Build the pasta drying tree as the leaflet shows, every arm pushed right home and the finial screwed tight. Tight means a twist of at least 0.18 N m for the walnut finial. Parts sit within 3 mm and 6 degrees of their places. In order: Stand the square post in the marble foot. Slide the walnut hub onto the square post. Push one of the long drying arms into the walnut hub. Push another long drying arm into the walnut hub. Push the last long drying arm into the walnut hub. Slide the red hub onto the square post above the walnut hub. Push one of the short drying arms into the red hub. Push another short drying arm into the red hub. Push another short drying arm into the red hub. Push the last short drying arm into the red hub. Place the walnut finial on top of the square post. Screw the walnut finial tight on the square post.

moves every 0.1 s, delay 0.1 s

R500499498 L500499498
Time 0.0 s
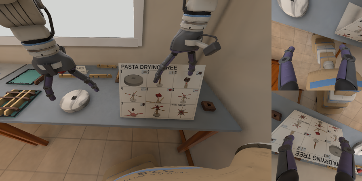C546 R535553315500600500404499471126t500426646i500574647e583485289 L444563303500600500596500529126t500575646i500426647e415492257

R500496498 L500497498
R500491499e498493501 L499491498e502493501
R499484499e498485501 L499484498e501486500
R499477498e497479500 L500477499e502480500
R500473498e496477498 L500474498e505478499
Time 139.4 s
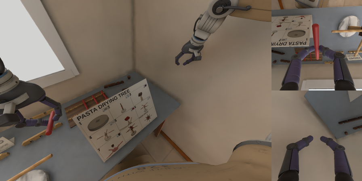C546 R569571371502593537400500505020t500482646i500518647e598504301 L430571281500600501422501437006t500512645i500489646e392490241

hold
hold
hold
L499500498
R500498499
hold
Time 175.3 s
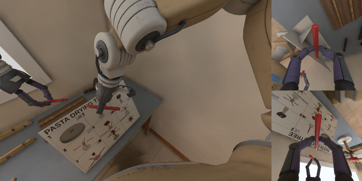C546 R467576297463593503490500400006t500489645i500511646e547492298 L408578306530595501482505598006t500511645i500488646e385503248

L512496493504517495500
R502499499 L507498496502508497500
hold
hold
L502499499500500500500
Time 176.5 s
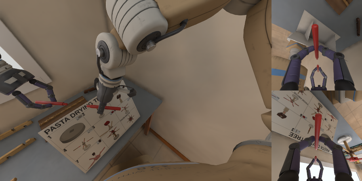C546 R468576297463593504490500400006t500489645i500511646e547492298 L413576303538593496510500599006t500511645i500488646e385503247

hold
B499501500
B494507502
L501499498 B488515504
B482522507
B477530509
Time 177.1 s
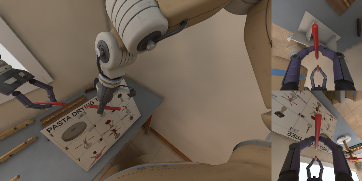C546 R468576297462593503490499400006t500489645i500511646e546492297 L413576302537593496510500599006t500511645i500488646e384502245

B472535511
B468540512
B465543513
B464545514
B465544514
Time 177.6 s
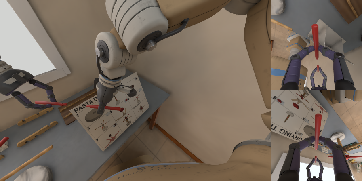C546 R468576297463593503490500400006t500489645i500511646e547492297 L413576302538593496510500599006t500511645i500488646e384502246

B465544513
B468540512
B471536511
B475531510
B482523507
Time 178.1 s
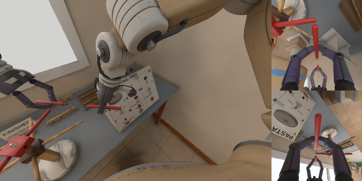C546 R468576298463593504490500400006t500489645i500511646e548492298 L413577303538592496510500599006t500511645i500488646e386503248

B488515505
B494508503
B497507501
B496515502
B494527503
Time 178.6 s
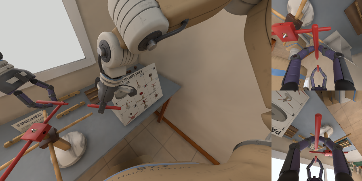C546 R468576298463593503490500400006t500489645i500511646e547493298 L413577303538593496510500599006t500511645i500488646e385503248

B491538505
Rt500517492i500472485 B489546506
B488550506
B488549506
B489544506
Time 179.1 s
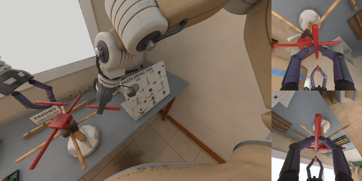C546 R468576297463593504490500400007t500488645i500511646e547492298 L413577303538592496510500599006t500511645i500488646e385503247

B491535505
B493526504
B496513502
hold
hold
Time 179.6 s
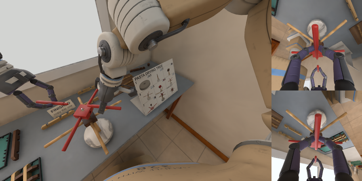C546 R469576298463593504490500400007t500488645i500511646e549492299 L414577303538592496510500599006t500511645i500488646e387503248

hold
hold
R500505498 L500505498
R502513499 L503513500e496513507
R504522501 L506522501e494519509
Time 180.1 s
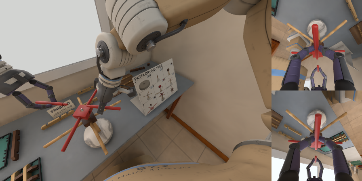C546 R468577297463593504490500400007t500488645i500511646e547493298 L413577303538593496510500599006t500511645i500488646e385503247

R505528501 L507528501
R505525500 L506525500
R503517499 L504517500
R502508498 L503507499
hold
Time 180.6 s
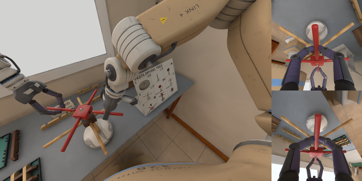C546 R469589298463593503490500400007t500488645i500511646e545499302 L415590303538592496510500599006t500511645i500488646e382511250

R502499499 L502499499
hold
hold
hold
R500499499 L501498498
L500498498
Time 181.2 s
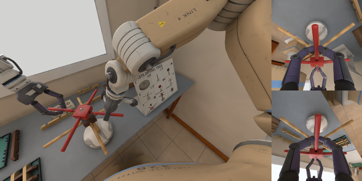C546 R469590298463593504490500400007t500488645i500511646e544499303 L415591304538593496510500599006t500511645i500488646e381512250

hold
hold
hold
hold
hold
R501498499
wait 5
Lt500483492i500527485
hold
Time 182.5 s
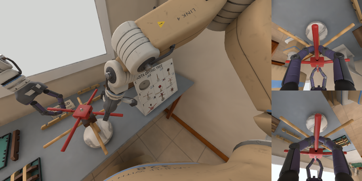C546 R469590298463593504490500400007t500488645i500511646e544499303 L415590303538593496510500599006t500511645i500488646e381512250

hold
R500499499500501500500
R498498499 L502498499
R497498499 L503498499
R496498499 L504498499500500501500
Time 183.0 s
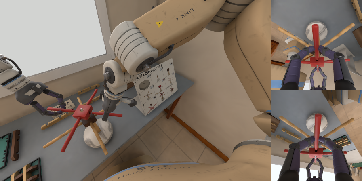C546 R468590298463593504489500401007t500488645i500511646e543500302 L415590303538592496510500599006t500511645i500488646e381512250

R496498499 L504499498
R496498499 L505499498
R496499500 L505498499
R496499500500501500500 L506498499
R497499500 L507498499
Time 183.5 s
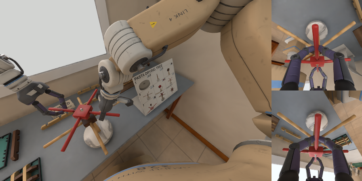C546 R465590298463593504489500401007t500488645i500511646e541500302 L417590303537593496510500599006t500511645i500488646e382511250

R496498500 L507499498
R496499500 L507499498
R496499500 L507499498
R496499500501500501500 L507498498
R496498500 L507498498
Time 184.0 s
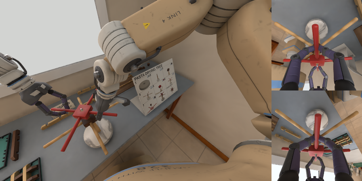C546 R462590298463593504488500401007t500488645i500511646e539501301 L420590303537593496510500599006t500511645i500488646e382512251

R497498499 L506498499
hold
hold
hold
R501500499500500503500 L501500499500501498500
R502501499500500504500 L500501499500501496500
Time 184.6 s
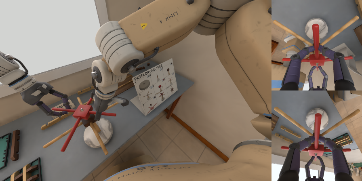C546 R461590298463593505489500401006t500488645i500511646e538501301 L421590303537593496510500600006t500511645i500488646e382512251

R503501499500500503500
hold
hold
hold
Rt500509496i500486494 L501499499t500491496i500514494
Rt500501500i500499500 Lt500499500i500501500
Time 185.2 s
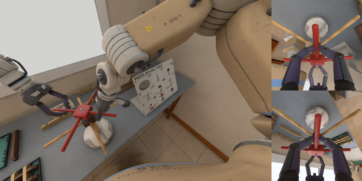C546 R461591298459591505489500401007t500488645i500511646e539502302 L421591303540591496511500599006t500511645i500488646e381513251

Rt500498500i500502500 Lt500502500i500498500
Rt500496500i500504500 Lt500504500i500496500
Rt500494500i500506500 Lt500511500i500490500
Rt500494500 Lt500519500i500482500
Rt500497500 Lt500515500i500486500
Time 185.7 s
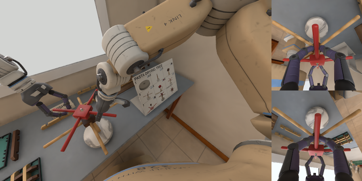C546 R461590298459591505488500401015t500484646i500515646e539502302 L420591303540591496511500599017t500517646i500483646e381513251

Lt500508500i500492500
hold
hold
R502495499 L500495499
R505489499 L498489499
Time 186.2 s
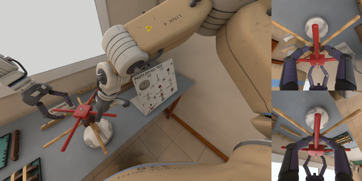C546 R461591298459591505488500401022t500480646i500519647e539502302 L420591303540591496511500599045t500531646i500470646e381513251

R508480499e509487495 L496480499
R509471498 L495470499
R507470498 L496469499500500500500
R505475499 L498474499
R502484500 L500484500
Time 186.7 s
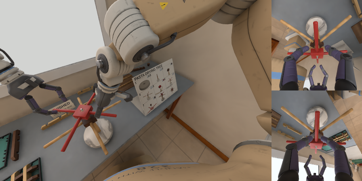C546 R464580298459591505489500401022t500480646i500519647e545495300 L418580303540591496511499599045t500531646i500470646e383507249

L501493500500500500500
L502498499
hold
hold
hold
hold
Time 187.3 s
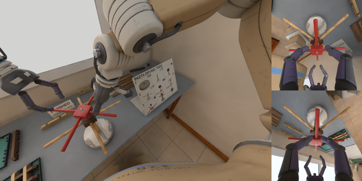C546 R464576298459591505489500401022t500480646i500519647e546494299 L417577303540591496510500599045t500531646i500470646e384505248

B501492493
B503478481
B505464469
B507452459
B508444453
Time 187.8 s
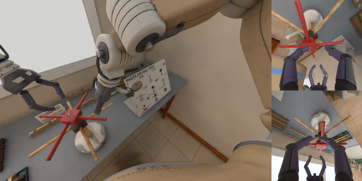C546 R466577299460591505488500401022t500480646i500519647e545494299 L419577304541591496511499599045t500531646i500470646e384505247

B508443452
B507448456
R497498495 B506456462
B504469473
B502484486
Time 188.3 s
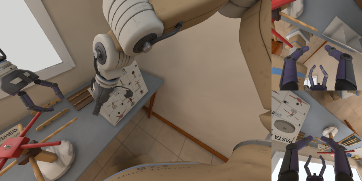C546 R464576297459591504489500401022t500480646i500519647e542494297 L417576303540592496510500599045t500531646i500470646e381505245

B502495494
B505499495
B510498491
B515497485
B519496480
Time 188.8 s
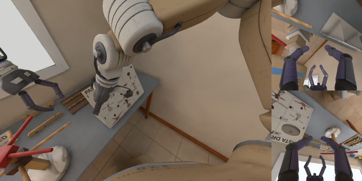C546 R464576298460591505489500401022t500480646i500519647e546494299 L418577304541591496510499599045t500531646i500470646e385505248

B523495476
B527494471
B530494467
B534492463
B537491460
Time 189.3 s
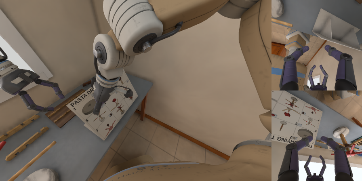C546 R464576298459591505489500401022t500480646i500519647e545494298 L417577304541591496510499599045t500531646i500470646e384505245

B539491458
B543490454
B544489453
B545488451
B545488450
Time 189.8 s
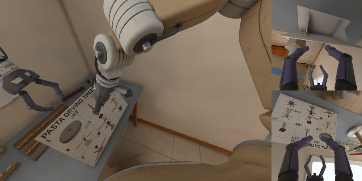C546 R465576298459591505489500401022t500480646i500519647e545494297 L418577303541591496511500599045t500531646i500470646e384505244

B546488449
B547488450
B546488450
B544489452
B544489453
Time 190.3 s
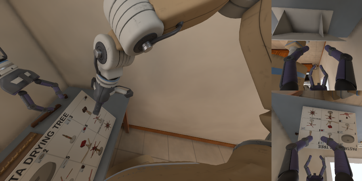C546 R465576298459591504489500401022t500480646i500519647e546494298 L418577303540591496511500599045t500531646i500470646e384505248

B541490456
B539490457
B536491461
B534492464
B530493468
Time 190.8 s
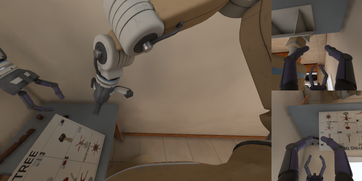C546 R464576298459591505489500401022t500480646i500519647e545494297 L418577303540591496511500599045t500531646i500470646e384505245

B526494471
B522495475
B518496481
B514497486
B509498490
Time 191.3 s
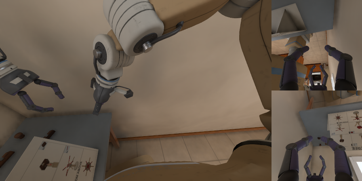C546 R464576298459591505489500401022t500480646i500519647e546493297 L418577303540591496511500599045t500531646i500470646e384505246

B504499495
hold
hold
hold
hold
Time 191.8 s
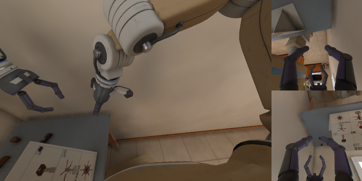C546 R464576298459591505489500401022t500480646i500519647e546494299 L417577303540591496511499599045t500531646i500470646e384505248

hold
hold
hold
L495502498498495502500
L486506498496488505500
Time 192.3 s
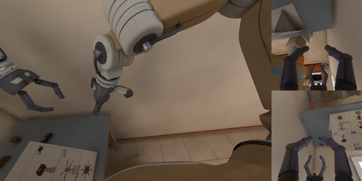C546 R464576298459591505489500401022t500480646i500519647e546494299 L417577303540591496510500600045t500531646i500470646e384505248

L474513497494477509500
L464518496492469512500
L459521496492464513500
L456522496493462513500
L454523495495459514500
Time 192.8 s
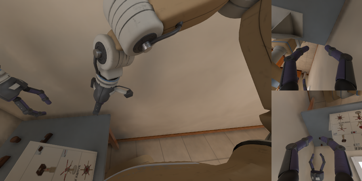C546 R464576298459591505489500401022t500480646i500519647e546494299 L399586302524597501459510591045t500531646i500470646e381508247

L455522496497459514500
L455523496499459513500
L455523496501460513500
L455523496503459512500e492513497
L455522496505459512500
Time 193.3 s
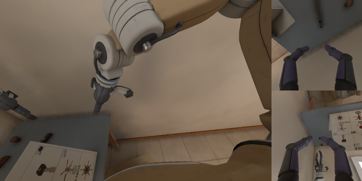C546 R464576298459591505489500401022t500480646i500519647e546494299 L374599301499600506408497539045t500531646i500470646e375516244

L455522496507459512500
L455523496509460511500
L454523496512460510500
L454523496514460510500
L455523496516461510500
